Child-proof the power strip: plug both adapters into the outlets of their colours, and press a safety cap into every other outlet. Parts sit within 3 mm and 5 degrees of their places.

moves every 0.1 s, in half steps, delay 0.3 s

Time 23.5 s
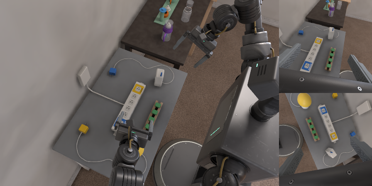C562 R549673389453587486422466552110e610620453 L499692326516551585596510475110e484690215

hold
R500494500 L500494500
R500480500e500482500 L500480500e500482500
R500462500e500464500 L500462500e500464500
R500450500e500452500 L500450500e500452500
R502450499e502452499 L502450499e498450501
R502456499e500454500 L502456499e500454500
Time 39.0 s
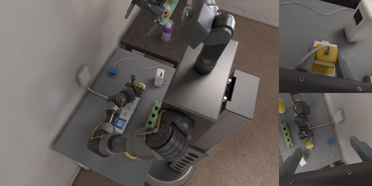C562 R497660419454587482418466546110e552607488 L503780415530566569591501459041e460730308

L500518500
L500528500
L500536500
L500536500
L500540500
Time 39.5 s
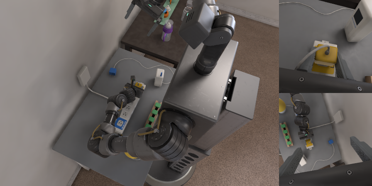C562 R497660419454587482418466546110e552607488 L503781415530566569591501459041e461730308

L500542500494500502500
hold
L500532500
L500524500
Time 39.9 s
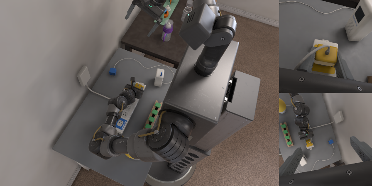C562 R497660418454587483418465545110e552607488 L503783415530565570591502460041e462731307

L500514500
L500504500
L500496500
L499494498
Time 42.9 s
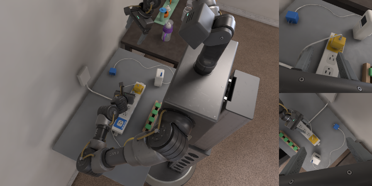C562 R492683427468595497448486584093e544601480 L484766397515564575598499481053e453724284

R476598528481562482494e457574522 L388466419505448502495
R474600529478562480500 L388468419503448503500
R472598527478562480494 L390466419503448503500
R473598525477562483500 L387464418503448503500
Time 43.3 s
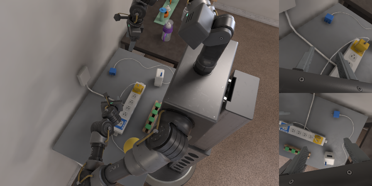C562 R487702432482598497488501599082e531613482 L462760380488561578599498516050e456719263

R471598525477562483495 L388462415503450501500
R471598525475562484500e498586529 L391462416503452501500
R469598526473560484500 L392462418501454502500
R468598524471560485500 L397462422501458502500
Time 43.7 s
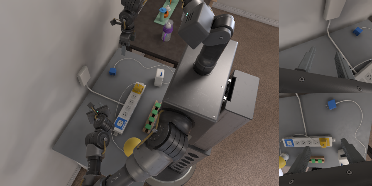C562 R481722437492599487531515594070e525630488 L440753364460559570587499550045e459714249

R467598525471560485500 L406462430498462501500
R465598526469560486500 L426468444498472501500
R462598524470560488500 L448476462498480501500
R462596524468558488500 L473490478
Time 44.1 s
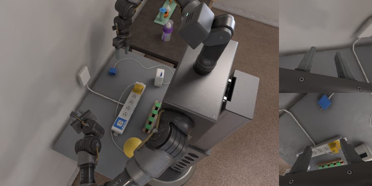C562 R475741442496596472568523569065e525647493 L419745348440558555567499574045e458705241

R463596526466558489500e513596500 L488496491
R463590526467556491500e515592495 L499500498
R464586524468552493500e513590489
R469568520473542497500
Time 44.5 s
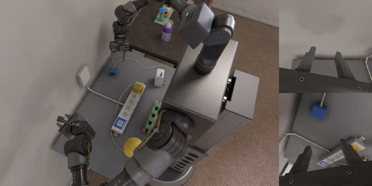C562 R468761447490589455592525530065e527667495 L407740339432558545555500583045e455699239

R478550515480530499500
R486524507489516500500
hold
hold
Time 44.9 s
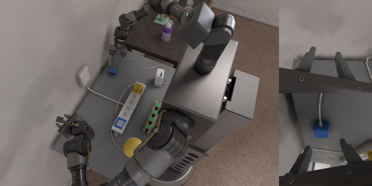C562 R462779452478579442597521492065e529684493 L407740339432558545556500583045e455699239

hold
hold
R496502495498502494500
R493506488493502488500
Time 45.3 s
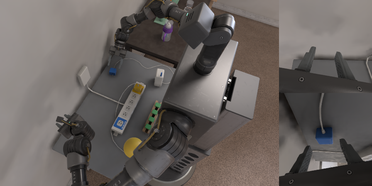C562 R460782453474576440597520484065e530688492 L407740339432558545556500583045e455699239

R490510478491500480500
R489516476489500476500
R490528478492500477500
R495542485495500485500
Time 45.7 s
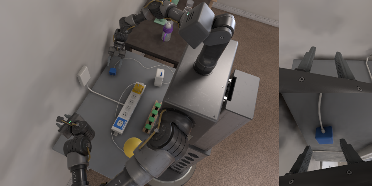C562 R459782452478576438597515482065e528689490 L407740339432558545556500583045e455699239

R497542492497500492500 L500500500500498500500
R499532498
R500518500
hold
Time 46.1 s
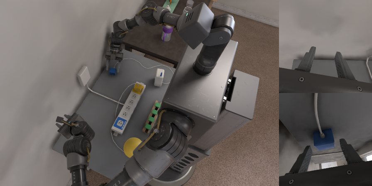C562 R458789448488574434598501482065e518693481 L407741339432558545555500583045e455699239

hold
R500500500500500500460
R500500500500500500460
R500500500500500500460
R500498500500500500460
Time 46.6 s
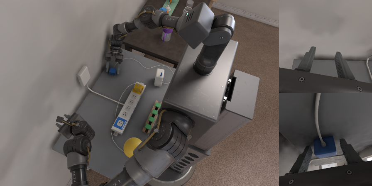C562 R458792448488574434598500482065e516697478 L407741339432558544555500584045e455699240

R500498500500500500460
R500498500500500500490
R500500500500500500490
R500500500500500500490
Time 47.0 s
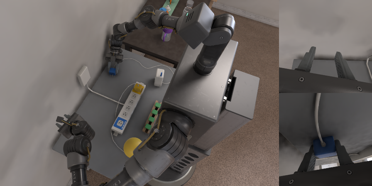C562 R458792448488574434598500482041e516697478 L407741339432558544555500584045e455699240

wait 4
R502476495499498503500
R505454490498492507500
R511450471494480519500
R519464448491466533500
R522474432490458542500
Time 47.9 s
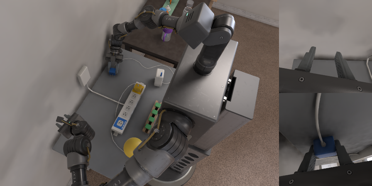C562 R458791448488574434598500483041e516696479 L407741339432558544555500584045e455699240

R521476429492456548500
R516478428495456551500
R513482429498458552500
R508482429500458553500
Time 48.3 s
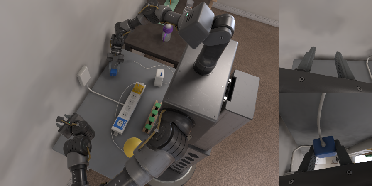C562 R461783439487569428598519501041e521692484 L407741339432558544555500584045e455699240

R506484428503460554500e489488498
R503486431506462553500e485490495
R500488434508464552500
R498488435511462553500
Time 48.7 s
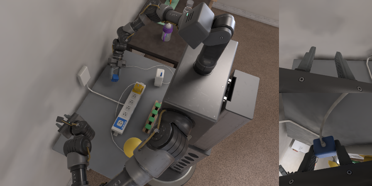C562 R463779423486562423577556531041e522691486 L407741339432558544555500584045e455699240

R498490435511462553500
R496492437513464555500
R495494440515464554500
R494494443517464553500
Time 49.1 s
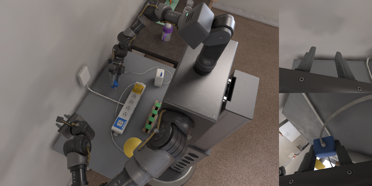C562 R463776410483562423542575551041e518690484 L407741339432558544555500584045e455699240

R495496444517464551500
R497496444517462551500e464490471
R498498448518462551500e471496474
R497498450520462550500e478506476
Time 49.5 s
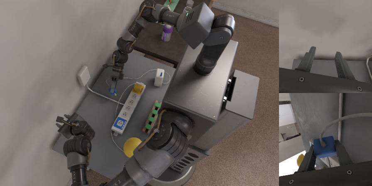C562 R462775399480563425504577563041e515689481 L407741339432558544555500584045e455699240

R499498451520462550500
R500498453520462550500
R503500454520460550500e484508478
R504502458520460550500e485510478
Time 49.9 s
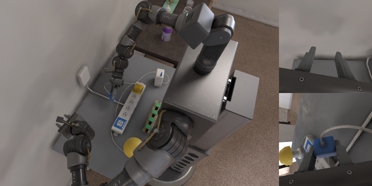C562 R462775389477564427462563568041e509689476 L407741339432558544555500584045e455699240

R507502461522460548500e483504476
R508500463521462546500e484502478
R508500469517466541500e495516485
R506500476513474529500e499514492
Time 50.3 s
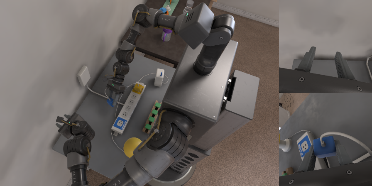C562 R462775380473566430428535560041e506690471 L407741339432558544555500584045e455699240

R505500485509482520500e497506492
Re496500495
R501500497
R500500500500500500500
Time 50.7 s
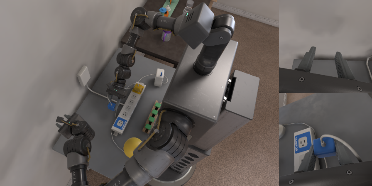C562 R463775373471567432410506544041e504692468 L407741339432558544555500584045e455699240

hold
hold
R513502483499500503500
R524504461
R539506437
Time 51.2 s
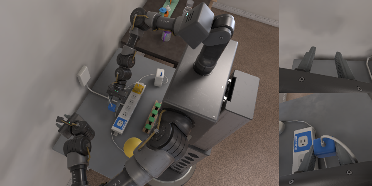C562 R463775372471567432408501540041e503692467 L407741339432558544555500584045e455699240

R544506427499498503500
R544506427
R539508437e491528463
R527508458498500501500e494522470
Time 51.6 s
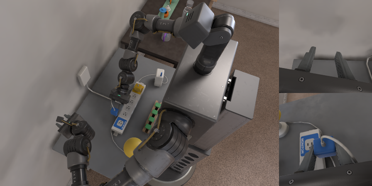C562 R469776364470566431408500540041e503695464 L407741339432558544555500584045e455699240

R515512477
R506516494
R502518499 L501498502
R500514500
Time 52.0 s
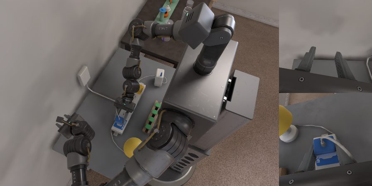C562 R475778353470566431408499539041e501701457 L407741339432558544555500584045e455699240

R500508500
hold
hold
R500518500
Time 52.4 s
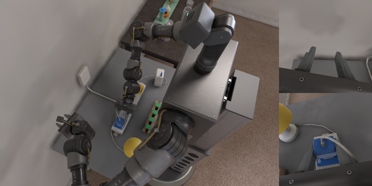C562 R476780353470565430408499539041e502703456 L407740339432558544555500584045e455699240

R500528500
R500534500
R500536500
R500540500
R499542498
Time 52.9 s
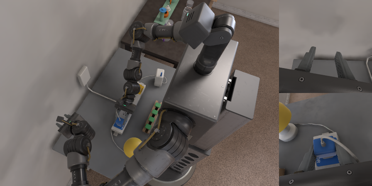C562 R476781353470565430408499539041e502704456 L407740339432558544555500584045e455699240

L495504498
R500534500
R500524500
R500514500
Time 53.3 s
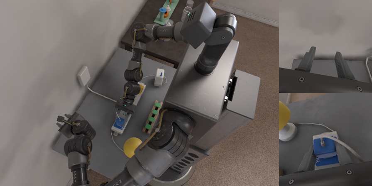C562 R476783353469563429408499539041e503706456 L407740339432558544555500584045e455699240

R500504500
R500498500
R500496500
hold
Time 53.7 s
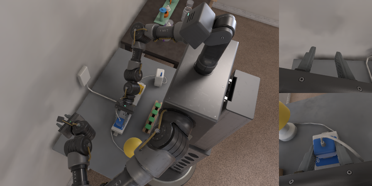C562 R476783353469564429408499539041e503706456 L407741339432558544555500584045e455699240

hold
hold
hold
R500500500
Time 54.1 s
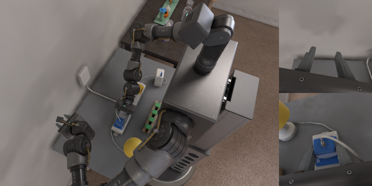C562 R476783352470565431408499539041e502705456 L407741339432558544555500584045e455699240

hold
hold
hold
R500500500500500500519
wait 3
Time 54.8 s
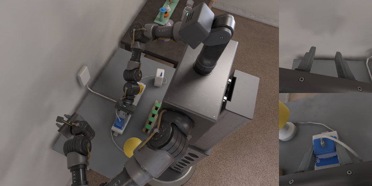C562 R476783352470566431408499539041e503705456 L407740339432558544555500584045e455699240

hold
hold
R505492507
R509472520
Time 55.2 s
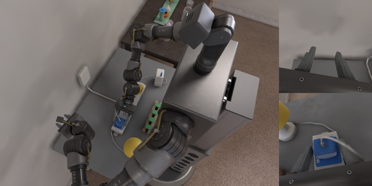C562 R475783352470565431408499539060e502705455 L407741339432558544555500584045e455699240

R511454541501502502500
R507444566503508503500
R497448591506516506497
R477462613512528510500
R461478627516540514494e549474570
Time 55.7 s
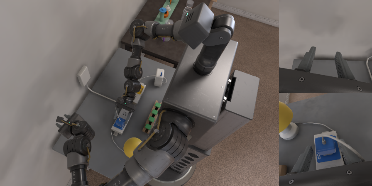C562 R477778356469566431408499539060e503702460 L407741339432558545555500584045e455699240

R450484633518550515500e549484559
R449484629520556514497e544492546
R451480624519560512500e535496532
R454476619519564510497
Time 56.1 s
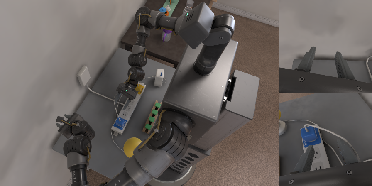C562 R473770377454568443417490555054e511694475 L407741339432558545555500584045e455699240

R457472616515564512500
R456466625513568512500
R454460650509574514500
R459452664504574516500e541496532 L497500516
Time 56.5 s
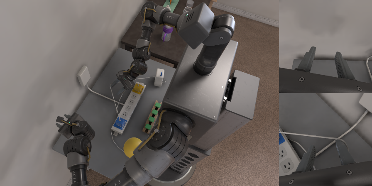C562 R465766400433569473444476579045e518693482 L407740339432558545555500584045e455699240

R469444673495572517500e569506543
R476438676489566517500e596512553 L499500515
R485436676481556518500e612502557
R500504513498500501500e501498502 B500500500
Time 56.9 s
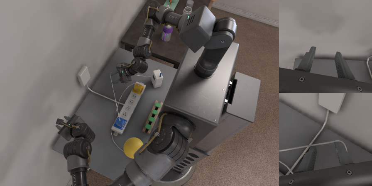C562 R460758420424565506483471594042e526694487 L407740337432558545555499584045e455699240

R497516492504494499500e474500488
Re478502487
R494500524498510501496
R493494509501506502500 L502498495
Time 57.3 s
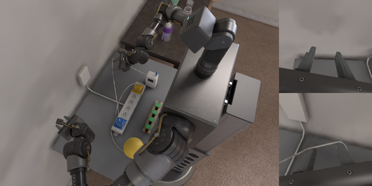C562 R461753431424563513498478598044e536696492 L407740337432558545555499584045e455699240

L504498494
R495500510
R495504510
R496502508
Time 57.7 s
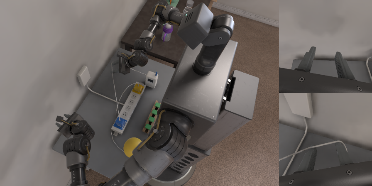C562 R460754430424564513496476597042e534697491 L407741339432558545555500584045e455699240

R499500504 L499500504
R499500504
R499502503
hold
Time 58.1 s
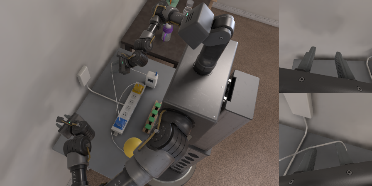C562 R460755430424564513497477597042e534698490 L407741339432558544555500584045e455699240

R498502501
R499502498
R499502496500500500500
R501504496499494496500e516522498
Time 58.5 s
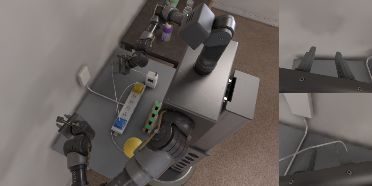C562 R460755430424564513498477597042e533697490 L407740339432558544555500584045e455699240

R502508495499486492497e525528499
R507512495499478485500e518514502
R508514493498474482500
R510516492497472480503
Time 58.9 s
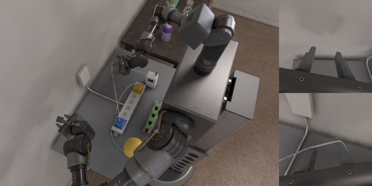C562 R460755429424564513496476597043e533698490 L407741339432558544555500584045e455699240

R511516490499472479500 L499500498
R514514491499472479500
R514514491499472479500
R512514491497472480500
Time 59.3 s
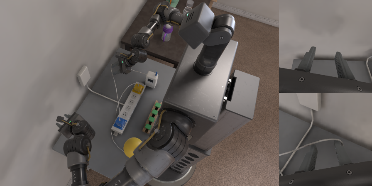C562 R462758428430572500479479595040e535698491 L407740339432558544555500584045e455699240

R512512491498472482500
R512512491498472482500
R512512491498472482500
R512512491499472479500
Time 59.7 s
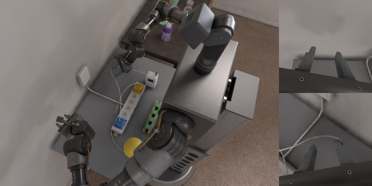C562 R464760426442580487458484589043e533693492 L407740339432558544555500584045e455699240

R514510493499472479503
R516500498498474482500
R520488503498476484512
R521462511
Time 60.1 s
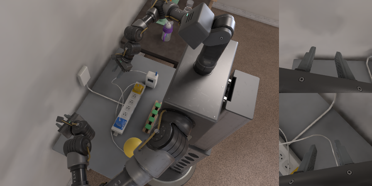C562 R467763424456587476440492580043e531690492 L407740339432558544555500584045e455699240

R521442518501494496505
R520440520
R516452515
R510474509
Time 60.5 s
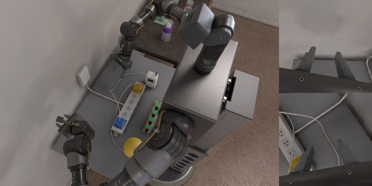C562 R470760425470590470428499570055e529685492 L407740339432558544555500584045e455699240

hold
hold
R498500501
hold
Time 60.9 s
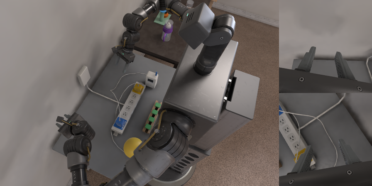C562 R473751428470591470428499569060e532678496 L407740339432558544555500584045e455699240

B497500500
B487500500
B474500500
B460500500
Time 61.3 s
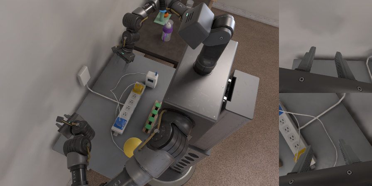C562 R473751428470591470428500569060e532678496 L407740339432558544555500584045e455699240

B449500499
B440500499
B436500499
B437500500
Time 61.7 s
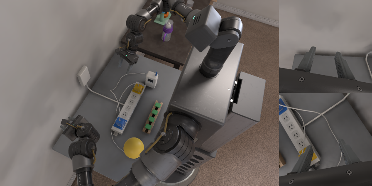C562 R481751424471591470428500569060e540678492 L414741335432559544554500584045e464699236

B441500500
B446500500
B455500500
B467500500
